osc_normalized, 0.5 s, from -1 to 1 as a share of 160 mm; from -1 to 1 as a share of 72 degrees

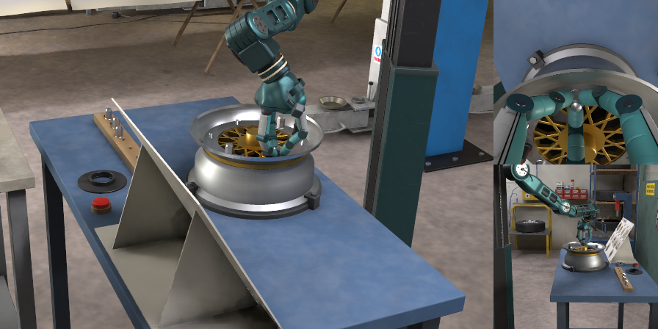R 215 518 128, -1 0 -100, 99 -17 -1, 8, tips 0 -12 150, 11 6 150, -11 6 151. Base. Camera 264 2001 813, 1 -90 -44, -100 -3 4

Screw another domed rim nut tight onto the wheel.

[0.004, 0.005, 0.007, 0.000, 0.000, 0.002, 0.89, 0.000, -0.051, 0.047, 0.051, 0.033, 0.071, -0.052, 0.027, 0.073, 0.000, 0.000, 0.000]
